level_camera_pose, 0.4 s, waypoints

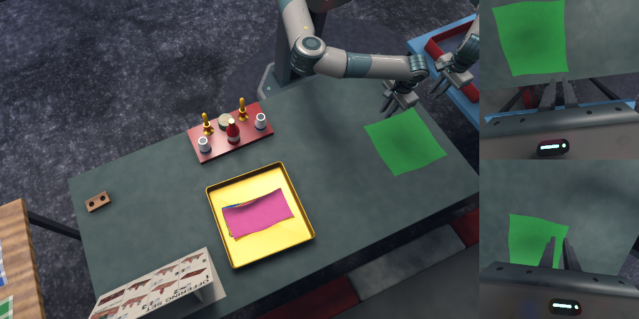R 516 1112 671, 1 100 0, -42 0 91, 19. L 716 1111 750, 0 100 0, -42 0 91, 17. Base. Camera 1274, -4 92 40, 100 4 0
R629778418501600500458500591019 L679778438500600500458500591017 B500500500

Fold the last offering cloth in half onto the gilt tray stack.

R635805398500600500461500592040 L686805417500600500461500592040
